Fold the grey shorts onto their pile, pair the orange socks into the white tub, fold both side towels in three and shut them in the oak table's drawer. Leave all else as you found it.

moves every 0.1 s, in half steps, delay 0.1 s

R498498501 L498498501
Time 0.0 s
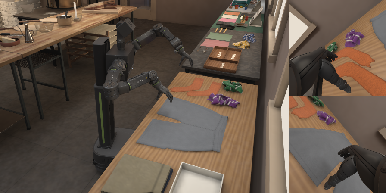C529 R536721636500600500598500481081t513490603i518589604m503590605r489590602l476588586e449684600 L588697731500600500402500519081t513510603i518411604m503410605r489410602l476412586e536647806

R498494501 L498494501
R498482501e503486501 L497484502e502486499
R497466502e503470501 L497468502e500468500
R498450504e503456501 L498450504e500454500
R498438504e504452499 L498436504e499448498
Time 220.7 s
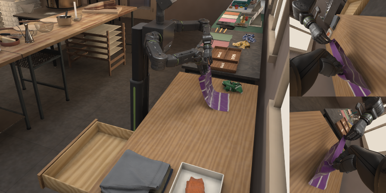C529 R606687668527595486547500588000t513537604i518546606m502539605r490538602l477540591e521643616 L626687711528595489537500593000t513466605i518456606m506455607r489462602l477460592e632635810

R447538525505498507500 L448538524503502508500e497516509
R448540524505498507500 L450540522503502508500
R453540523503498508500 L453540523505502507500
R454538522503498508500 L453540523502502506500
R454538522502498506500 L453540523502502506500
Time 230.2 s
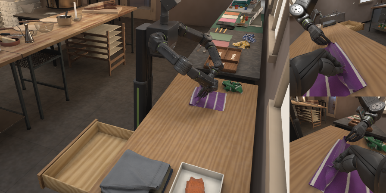C529 R606732671456588517537501593000t512539604i518545606m504536605r490538602l477540591e561654625 L623733715456588518536499593000t513466605i518456606m506455607r489462602l477460592e637663792

R464466515494500485500 L463466513493500483500e505464533
R463466516493500483500 L461466514493500483500e504466531
R461466514495500482500 L461466514494500485500e502470528
R463466516495500482500 L463468516494500485500e503468525
R463468516494500485500 L464468515493500483500
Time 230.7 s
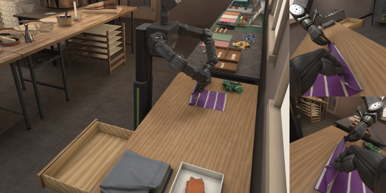C529 R599725674468594512537500593000t512539604i518545606m504536605r490538602l477540591e552646618 L616725718468594513536500593000t513466605i518456606m506455607r489462602l477460592e639655800

R463472516494500485500 L463470513493502483500
R461482514495500486500 L461480514494502487500
R460492516496500488500e473482489 L458494517495500489500
R458502517496500491500e481488494 L456504518496500491500
R459504518497500492500e475498493 L458506517497500492500
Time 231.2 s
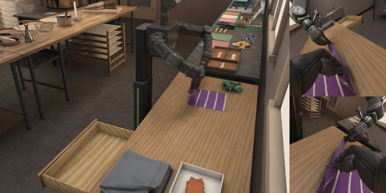C529 R591721677478597509537500593000t512539604i518546606m504536605r490538602l477540591e543641615 L608721721479597508536500593000t513466605i518456606m506455607r489462602l477460592e639650805

R458506519497498492500e471510493 L458506517497500492500
R461508517498500494500e474510494 L463508516498500494500
R480518506501500504500e494516499 L480518509502500503500
R505526497506500515500 L504526499506500515500
R523534491509500523500 L523534491509500523500
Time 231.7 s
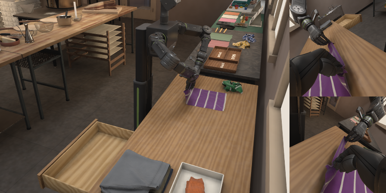C529 R584724680481598507537500593000t512540604i518546606m504536605r490538602l477540591e538642613 L601724724481598508536500593000t513466605i518456606m506455607r489462602l477460592e638651807

R531536488510500525500 L533536487510500525500
R537534487511500526500 L537534487511500526500
R540532484509500528500 L540532487511500526500
R543532485509500528500 L543530485509500528500
R545532484509500528500 L545532484509500528500e497540456
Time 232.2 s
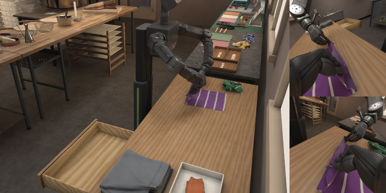C529 R591731677461591515537501593000t512539604i518545606m504536605r490538602l477540591e547650617 L608731721462591516536499593000t513466605i518456606m506455607r489462602l477460592e638657801

R546532483511500526500 L546532483510500529500
R546532483511500526500 L545532481509500528500
R545530484510500525500 L544530482510500525500
R540528484508502522500e560540556 L542528483509498520500
R539528486506502520500 L541526486508498519500
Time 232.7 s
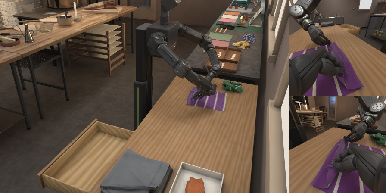C529 R601738673443580522536500593000t512540604i518545606m504536605r490538602l477540591e560660626 L618738717444580522537500593000t513466605i518456606m506455607r489462602l477460592e636666791

R537526487506500515500 L537526487506500515500
R526518492504500509500 L525518490502500511500
R512508496501500504500
hold
R497498499 L497498502502500499500
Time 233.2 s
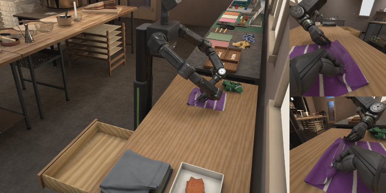C529 R607742671437573525537500593000t512540604i518545606m504536605r490538602l477540591e569667637 L624742715436573524536500593000t513466605i518456606m506455607r489462602l477460592e634672781

hold
hold
hold
hold
R502498499 L503498501
R506498498 L508498497499500498500
